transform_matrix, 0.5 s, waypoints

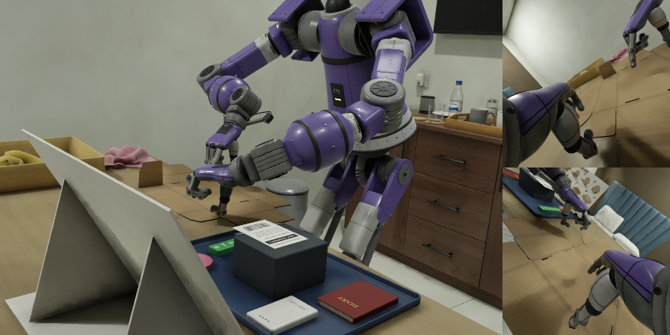R 434 -13 42, 9 4 -100, 93 36 10, 62, tips 15 -6 125, 15 99 125, 6 44 74, -10 40 66. L 598 170 35, 17 -37 -91, -40 82 -41, 26, tips 16 -19 107, 16 -75 108, 6 -44 74, -10 -40 66. Base. Camera 1157 1148 417, -56 -79 -25, -82 57 4
right matrix: -0.359 0.929 0.087 0.434 0.933 0.357 0.040 -0.013 0.006 0.095 -0.995 0.042; gripper: 0.062; thumb: 0.015 -0.006 0.125; index: 0.015 0.099 0.125; middle: 0.006 0.044 0.074; ring: -0.010 0.040 0.066
left matrix: -0.898 -0.404 0.175 0.598 -0.440 0.820 -0.366 0.170 0.004 -0.405 -0.914 0.035; gripper: 0.026; thumb: 0.016 -0.019 0.107; index: 0.016 -0.075 0.108; middle: 0.006 -0.044 0.074; ring: -0.010 -0.040 0.066
base: 0.000 0.000 0.000

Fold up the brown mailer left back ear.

right matrix: -0.361 0.924 0.125 0.433 0.933 0.358 0.044 -0.014 -0.004 0.133 -0.991 0.025; gripper: 0.061; thumb: 0.015 -0.005 0.124; middle: 0.007 0.044 0.074; ring: -0.010 0.040 0.067
left matrix: -0.897 -0.405 0.175 0.598 -0.441 0.821 -0.363 0.170 0.004 -0.403 -0.915 0.020; thumb: 0.017 -0.018 0.106; middle: 0.006 -0.043 0.074; ring: -0.010 -0.040 0.065
